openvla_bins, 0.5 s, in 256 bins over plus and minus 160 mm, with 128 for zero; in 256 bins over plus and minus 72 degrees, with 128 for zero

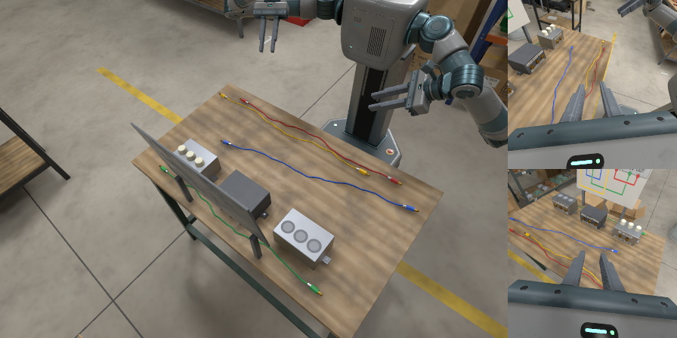R 51 -468 1213, -11 99 10, -95 -13 28, 34. L 393 -219 1014, -62 3 78, 30 -91 27, 34. Base. Camera 1041, -11 -58 -81

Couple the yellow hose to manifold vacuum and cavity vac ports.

78 164 181 145 165 142 67 100 176 176 139 137 71 67 128 128 128
